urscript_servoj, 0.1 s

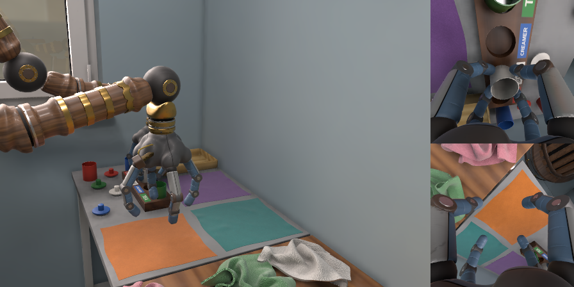R joints -17 11 0 91 0 -102 -81, 602 -80 939, 0 0 -100, -14 99 0, 110, tips 0 -65 179, 65 0 178, 0 65 178, -64 0 179. L joints 9 23 7 60 -5 -92 39, 631 381 833, -18 0 -98, -59 -80 11, 47, tips 0 33 178, 33 1 178, 0 -33 178, -33 1 178. Torso joints 629. Base. Camera 447 -871 1341, 32 90 -30, 95 -33 3
servoj([-0.3045, 0.1977, 0.0050, 1.5884, -0.0005, -1.7795, -1.4166]) # right
rq_move(112) # right
set_thumb([0.000, -0.065, 0.179]) # right
set_index([0.065, 0.000, 0.178]) # right
set_middle([0.000, 0.065, 0.178]) # right
set_ring([-0.064, 0.000, 0.179]) # right
servoj([0.1596, 0.3963, 0.1149, 1.0429, -0.0892, -1.6111, 0.6730]) # left
rq_move(194) # left
set_thumb([0.000, 0.033, 0.178]) # left
set_index([0.033, 0.001, 0.178]) # left
set_middle([0.000, -0.033, 0.178]) # left
set_ring([-0.033, 0.001, 0.178]) # left
set_torso([0.629])
set_base([0.000, 0.000, 0.0000])

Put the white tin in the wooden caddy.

rq_move(111) # right
set_thumb([0.000, -0.064, 0.179]) # right
set_ring([-0.064, 0.000, 0.178]) # right
servoj([0.1600, 0.3972, 0.1150, 1.0371, -0.0892, -1.6045, 0.6728]) # left
rq_move(214) # left
set_thumb([0.000, 0.025, 0.175]) # left
set_index([0.027, 0.002, 0.176]) # left
set_middle([-0.001, -0.026, 0.175]) # left
set_ring([-0.020, 0.003, 0.173]) # left
